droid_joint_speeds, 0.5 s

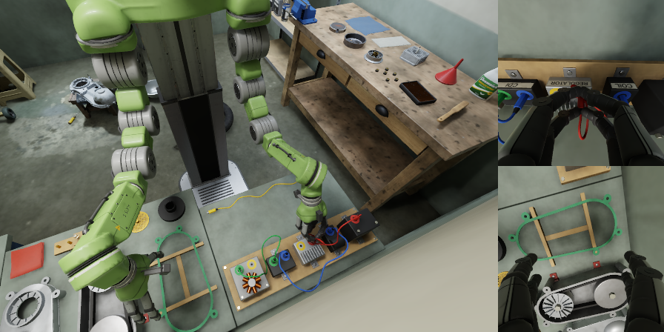R joints 13 24 55 41 119 154 117, 608 -302 161, 8 5 -100, 97 -23 6, 126, tips 18 -74 147, 18 74 147, -18 74 147, -18 -74 147. L joints 0 7 39 71 36 -110 -55, 645 200 74, 45 0 -89, 1 100 0, 0, tips 18 3 145, 18 -5 146, -18 -8 146, -18 8 146. Torso joints 683. Base. Camera 763 -110 830, -50 24 -83, 40 92 3

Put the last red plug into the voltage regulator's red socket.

[0.00, -0.01, 0.02, 0.00, -0.01, 0.01, -0.01, 0.00, 0.000, 0.000, 0.000, 0.000, 0.000, 0.000, 0.000, 0.000, 0.000, 0.000, 0.000, 0.000, 0.00, -0.07, 0.03, 0.06, 0.01, -0.03, 0.01, 1.00, 0.000, 0.000, 0.000, 0.000, 0.000, 0.000, 0.000, 0.000, 0.000, 0.000, 0.000, 0.000, 0.000, 0.000, 0.000, 0.000]
